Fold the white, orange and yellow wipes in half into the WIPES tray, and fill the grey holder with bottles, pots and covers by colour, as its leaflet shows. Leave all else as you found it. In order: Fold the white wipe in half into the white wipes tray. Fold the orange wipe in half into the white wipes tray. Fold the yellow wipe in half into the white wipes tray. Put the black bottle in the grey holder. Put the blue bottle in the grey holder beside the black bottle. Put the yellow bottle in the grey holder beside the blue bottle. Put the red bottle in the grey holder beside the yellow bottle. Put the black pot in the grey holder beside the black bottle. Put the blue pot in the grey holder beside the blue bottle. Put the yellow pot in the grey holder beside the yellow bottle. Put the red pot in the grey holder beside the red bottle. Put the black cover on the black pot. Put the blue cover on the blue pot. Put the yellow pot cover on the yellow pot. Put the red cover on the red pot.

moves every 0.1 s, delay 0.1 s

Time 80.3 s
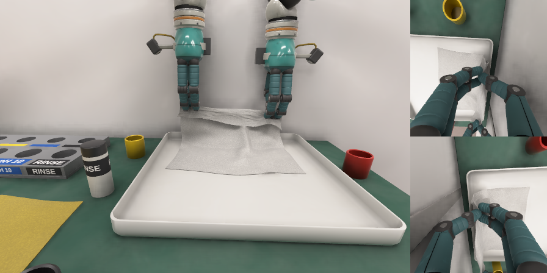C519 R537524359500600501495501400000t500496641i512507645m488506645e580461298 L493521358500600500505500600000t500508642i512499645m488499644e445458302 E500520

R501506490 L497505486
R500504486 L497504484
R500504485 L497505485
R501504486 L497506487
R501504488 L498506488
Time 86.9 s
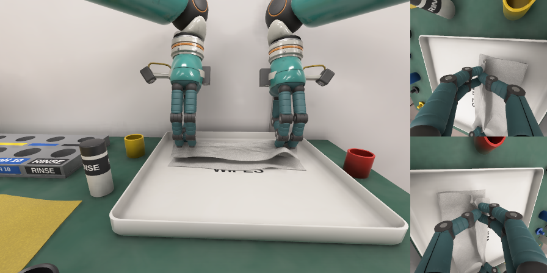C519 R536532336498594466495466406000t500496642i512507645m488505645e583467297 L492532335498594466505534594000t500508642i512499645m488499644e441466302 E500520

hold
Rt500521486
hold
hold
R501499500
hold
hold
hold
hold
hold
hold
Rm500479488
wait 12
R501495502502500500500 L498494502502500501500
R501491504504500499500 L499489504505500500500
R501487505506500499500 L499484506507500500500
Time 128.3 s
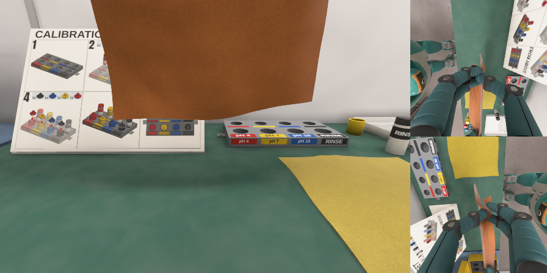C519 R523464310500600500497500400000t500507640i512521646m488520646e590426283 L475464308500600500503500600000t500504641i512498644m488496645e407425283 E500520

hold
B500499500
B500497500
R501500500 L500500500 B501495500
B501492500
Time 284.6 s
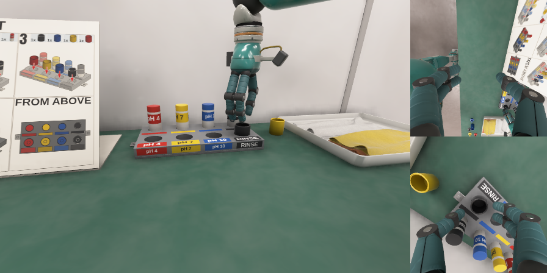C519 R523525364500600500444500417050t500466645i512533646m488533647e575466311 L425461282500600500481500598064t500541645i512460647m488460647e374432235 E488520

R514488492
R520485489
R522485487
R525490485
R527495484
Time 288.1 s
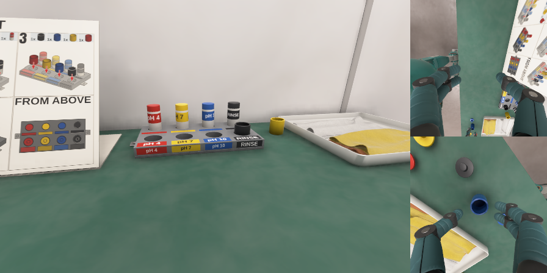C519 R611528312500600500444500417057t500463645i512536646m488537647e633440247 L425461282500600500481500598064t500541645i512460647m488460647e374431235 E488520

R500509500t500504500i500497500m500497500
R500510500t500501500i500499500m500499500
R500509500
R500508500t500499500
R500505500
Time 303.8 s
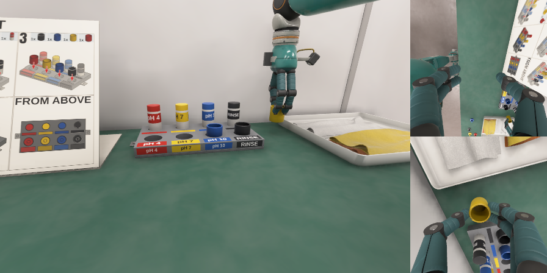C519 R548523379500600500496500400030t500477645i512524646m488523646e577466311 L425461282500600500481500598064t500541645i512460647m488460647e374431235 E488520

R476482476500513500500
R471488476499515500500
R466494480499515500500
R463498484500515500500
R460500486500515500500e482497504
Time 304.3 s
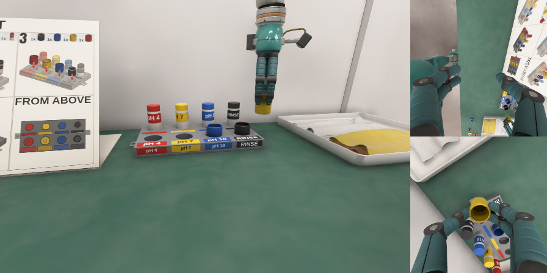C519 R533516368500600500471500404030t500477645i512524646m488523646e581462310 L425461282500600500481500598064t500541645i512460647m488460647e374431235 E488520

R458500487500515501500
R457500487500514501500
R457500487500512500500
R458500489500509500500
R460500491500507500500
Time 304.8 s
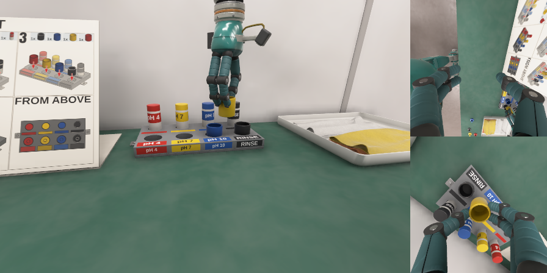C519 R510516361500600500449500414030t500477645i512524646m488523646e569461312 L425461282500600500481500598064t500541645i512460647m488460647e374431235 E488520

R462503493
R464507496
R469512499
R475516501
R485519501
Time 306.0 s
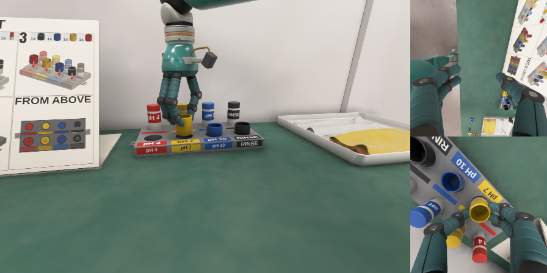C519 R488526359500600500445500417030t500477645i512524646m488523646e547467312 L425461282500600500481500598064t500541645i512460647m488460647e374431235 E488520

R500504500
R500504500
R500503500
R500503500
R499504500
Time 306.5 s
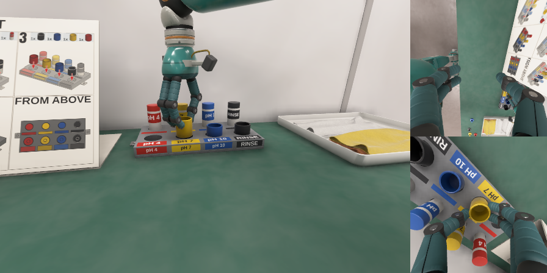C519 R488527359500600500445500417030t500477645i512524646m488523646e547467312 L425461282500600500481500598064t500541645i512460647m488460647e374431235 E488520

R499503500
R500503500
R500504500
R500506500
R500506500
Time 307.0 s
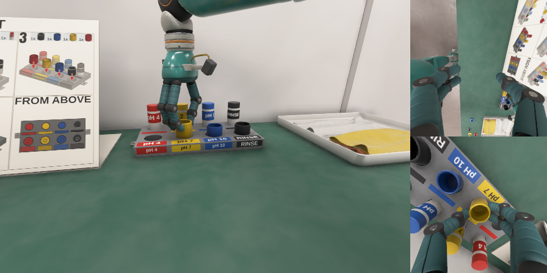C519 R488529359500600500445500417030t500477645i512524646m488523646e546468312 L425461282500600500481500598064t500541645i512460647m488460647e374431235 E488520

R500506500
R500506500
R500506500
hold
hold
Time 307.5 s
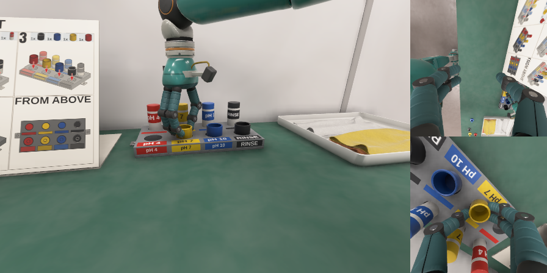C519 R488532359500600500445500417030t500477645i512524646m488523646e546470312 L425461282500600500481500598064t500541645i512460647m488460647e374431235 E488520

hold
R500501500t500505499i500496499m500496499
Rt500501500i500500501m500500501
R500500500t500499500i500501500m500502500
R500499500t500498500i500503500m500503500
R500492500t500496500i500504500m500504500
R500483500t500491500i500508500m500508500
R500479500i500506500
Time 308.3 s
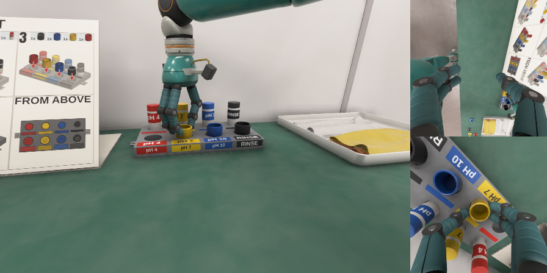C519 R488530359500600500445500417038t500473646i512528647m488527646e546469312 L425461282500600500481500598064t500541645i512460647m488460647e374431235 E488520

R500481500
R500488500
hold
hold
hold
R507493501t500497500i500503500m500503500
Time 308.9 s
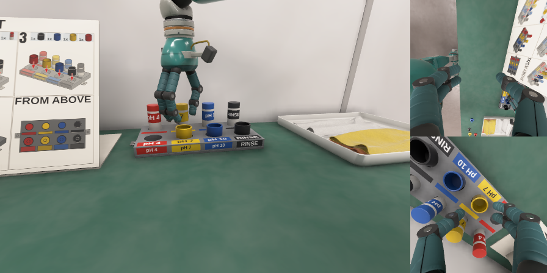C519 R488523359500600500445500417050t500466646i512533647m488533646e546465312 L425461282500600500481500598064t500541645i512460647m488460647e374431235 E488520

R515486502
R521482503
R523483502
R525487503
R528493504
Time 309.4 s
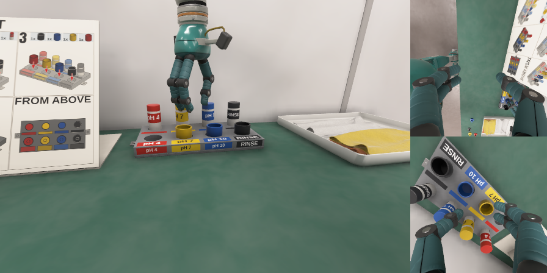C519 R496517360500600500445500417055t500463646i512535646m488535646e554462313 L425461282500600500481500598064t500541645i512460647m488460647e374431235 E488520

R532498504500499500500
R535499504500497500500
R537500504499495500500
R539501504499493500500
R541502505500492500500
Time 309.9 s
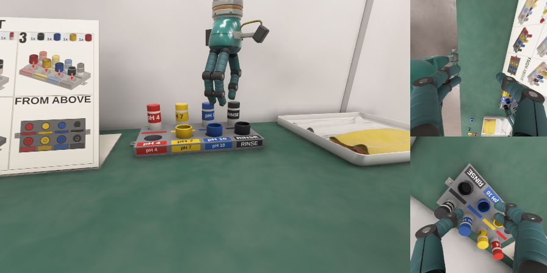C519 R513515361500600500448500414055t500463646i512536646m488536646e569461312 L425461282500600500481500598064t500541645i512460647m488460647e374431235 E488520

R543501505500490500500
R545501505499489500500
R546501506499488500500
R547502506500487500500
R547503505500487499500
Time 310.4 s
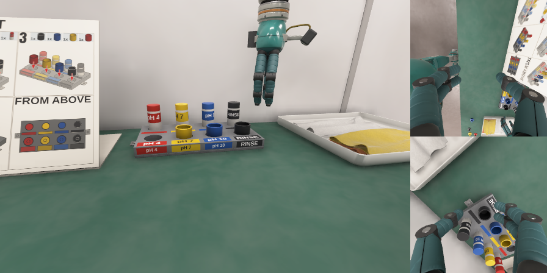C519 R537515364500600500465500406055t500463646i512536646m488536646e586461308 L425461282500600500481500598064t500541645i512460647m488460647e374431235 E488520

R547502505500488499500
R547502506500489500500
R547502506500490500500
R546503505500492500500
R544503505500494500500
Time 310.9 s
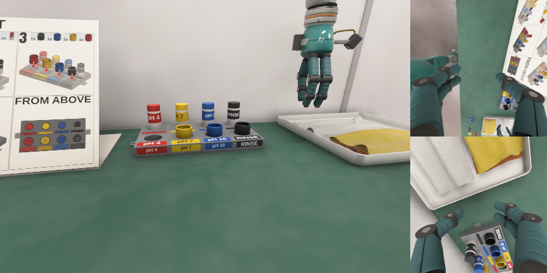C519 R562517367500600500487500401055t500463646i512536646m488536646e599461302 L425461282500600500481500598064t500541645i512460647m488460647e374431235 E488520

R542503505500496500500
R540502505500497500500
R539503504
R536504504
R534504504
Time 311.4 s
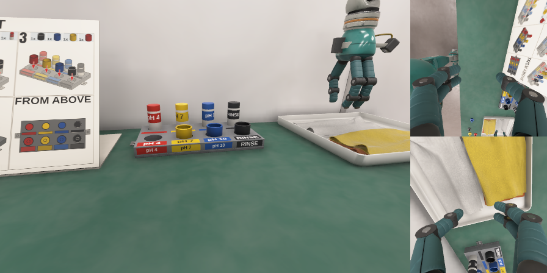C519 R585518369499600500494500400055t500463646i512536646m488536646e606461297 L425461282500600500481500598064t500541645i512460647m488460647e374431235 E488520

R531504504
R528504503
R525504503
R522504502
R513503501
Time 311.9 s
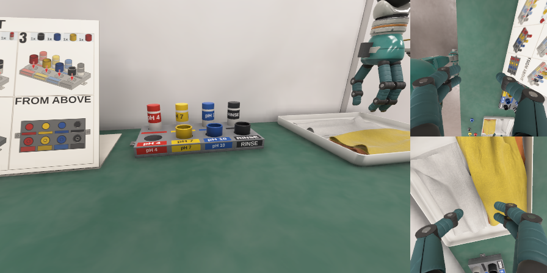C519 R601520371499600500494500400055t500463646i512536646m488536646e608462296 L425461282500600500481500598064t500541645i512460647m488460647e374431235 E488520

hold
hold
hold
hold
hold
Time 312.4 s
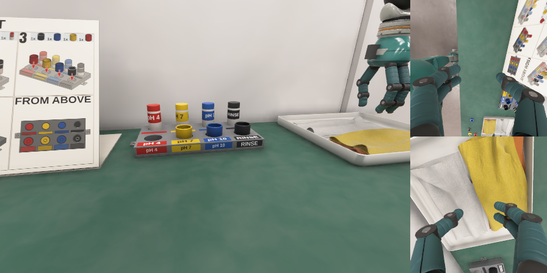C519 R604521371500600500494500400055t500463646i512536646m488536646e608463296 L425461282500600500481500598064t500541645i512460647m488460647e374431235 E488520

B500497500
B500493500
R501500501 B501487500
B501481500
B501476500
B501472500
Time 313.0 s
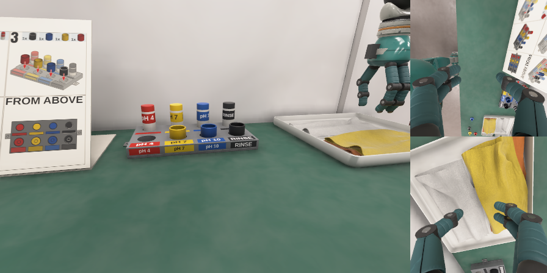C519 R604521371500600500494500400055t500463646i512536646m488536646e608463296 L425461282500600500481500598064t500541645i512460647m488460647e374431235 E488520

B501469499
B501466499
B501464500
B502464500
B502464500
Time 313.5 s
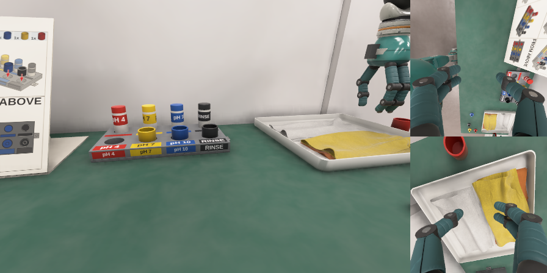C519 R604521371500600500494500400055t500463646i512536646m488536646e608463296 L425461282500600500481500598064t500541645i512460647m488460647e374431235 E488520

B501464500
B501466500
B501469499
B501472499
B501475500
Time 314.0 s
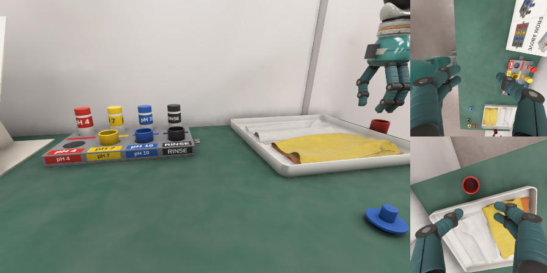C519 R604521371500600500494500400055t500463646i512536646m488536646e607463296 L425461282500600500481500598064t500541645i512460647m488460647e374431235 E488520

B501480500
B501486500
B500491500
hold
hold
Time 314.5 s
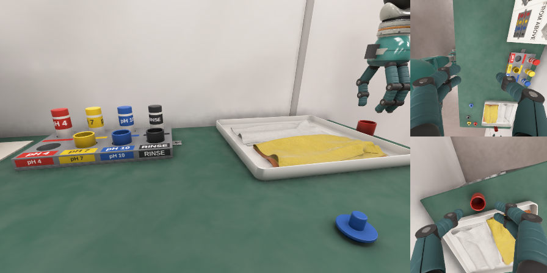C519 R604521371500600500494500400055t500463646i512536646m488536646e607463296 L425461282500600500481500598064t500541645i512460647m488460647e374431235 E488520

hold
hold
hold
hold
hold
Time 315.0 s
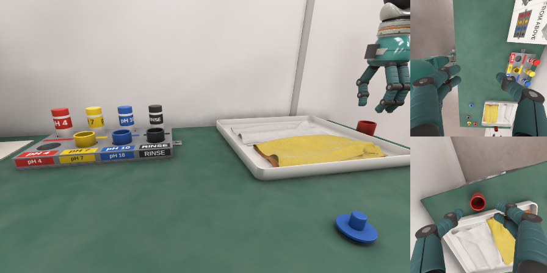C519 R604521371500600500494500400055t500463646i512536646m488536646e608463296 L425461282500600500481500598064t500541645i512460647m488460647e374431235 E488520

hold
R500506501
R500513502
R499516503
R500515503t500501500
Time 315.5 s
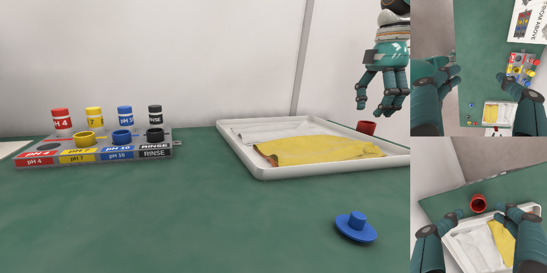C519 R604524372500600500494500400055t500463646i512536646m488536646e607464297 L425461282500600500481500598064t500541645i512460647m488460647e374431235 E488520

R500513501t500504499i500497500m500497500
R500511500t500501500i500499500m500500501
R500509501t500504500i500496500m500496500
R500509500t500499500i500499500m500499500
R500509500t500499500
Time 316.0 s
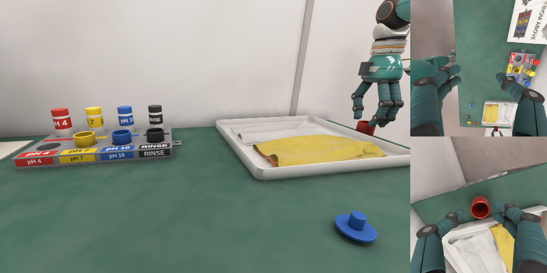C519 R604531373500600500494500400050t500466645i512533647m488533647e606467298 L425461282500600500481500598064t500541645i512460647m488460647e374431235 E488520

R500509500i500501500m500501500
R500506500
hold
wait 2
Rt500505500i500495500m500495500
hold
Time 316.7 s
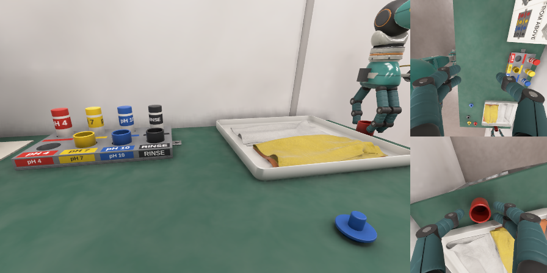C519 R604534372500600500494500400051t500465645i512534647m488534647e606469298 L425461282500600500481500598064t500541645i512460647m488460647e374431235 E488520

Rt500505500i500495500m500495500
Rt500505500i500495500m500495500
Rt500505500i500495500m500495500
Rt500505500i500495500m500495500
Rt500505500i500495500m500495500
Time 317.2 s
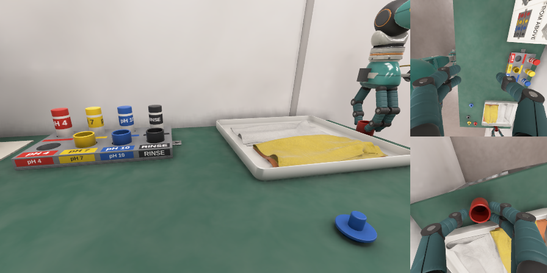C519 R604534372500600500494500400035t500473645i512526647m488526647e606469298 L425461282500600500481500598064t500541645i512460647m488460647e374431235 E488520

Rt500505500i500495500m500495500
Rt500502500i500499500m500498500
Rt500505498i500496498m500496498
Rt500510496i500493497m500493497
Rt500511496i500492497m500492497
Ri500492498m500492498
hold
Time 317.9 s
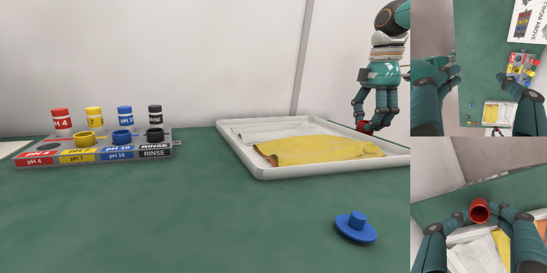C519 R604534372500600500494500400030t500476645i512523646m488523646e606469298 L425461282500600500481500598064t500541645i512460647m488460647e374431235 E488520

hold
R500490500
R499479500
R499474500
R497476499
R488476498
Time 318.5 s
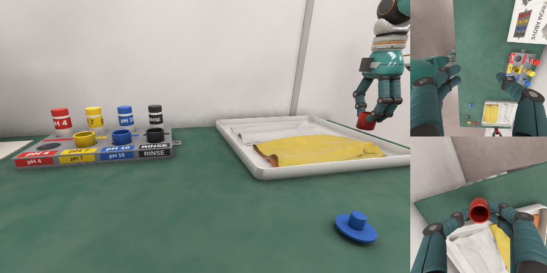C519 R604527372500600500494500400030t500476645i512523646m488523646e606466297 L425461282500600500481500598064t500541645i512460647m488460647e374431235 E488520

R479477496
R470479494
R464484492
R462491492
R463498492499501500500
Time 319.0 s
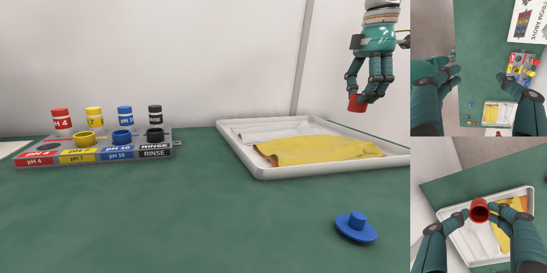C519 R591515370500600501494501400030t500476645i512523646m488523646e607461297 L425461282500600500481500598064t500541645i512460647m488460647e374431235 E488520

R463500493
R462500492500501500500
R460500492500502500500
R458500491500503500500
R458500491500503501500
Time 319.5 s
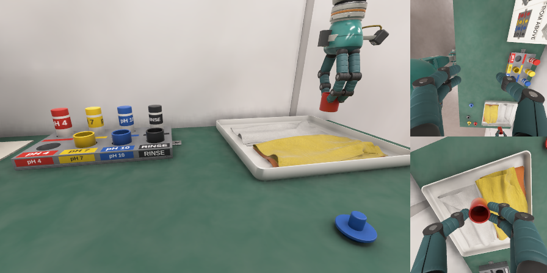C519 R571515366501600500492500400030t500476645i512523646m488523646e604461299 L425461282500600500481500598064t500541645i512460647m488460647e374431235 E488520

R457500491500503501500
R456500491500504500500
R455500491500505500500e480499511
R455501491500506500500e478498511
R455500491500506501500
